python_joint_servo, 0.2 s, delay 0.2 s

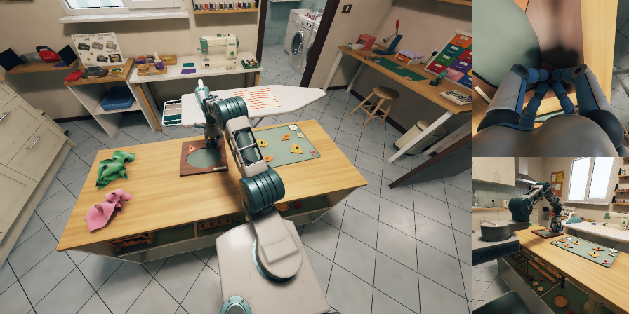R joints -7 -7 51 74 1 55 77, 696 128 42, 1 -1 -100, 43 -90 1, 17, tips 0 -18 156, 19 0 157, 0 17 157, -18 0 157. Torso joints 565. Base. Camera 14 147 751, 61 -13 -78, -21 -98 0
arm.servo_j([-0.119, -0.114, 0.883, 1.289, 0.015, 0.965, 1.350])
arm.gripper.move(0.017)
arm.move_thumb(0.000, -0.018, 0.156)
arm.move_index(0.019, 0.000, 0.157)
arm.move_middle(0.000, 0.017, 0.157)
arm.move_ring(-0.018, 0.000, 0.157)
torso.move(0.565)
base.move(0.000, 0.000, 0.000)

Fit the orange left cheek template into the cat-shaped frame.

arm.servo_j([-0.064, -0.109, 0.798, 1.321, 0.011, 1.020, 1.216])
arm.gripper.move(0.022)
arm.move_thumb(0.000, -0.021, 0.158)
arm.move_index(0.020, 0.000, 0.157)
arm.move_middle(0.000, 0.021, 0.157)
arm.move_ring(-0.021, 0.000, 0.157)
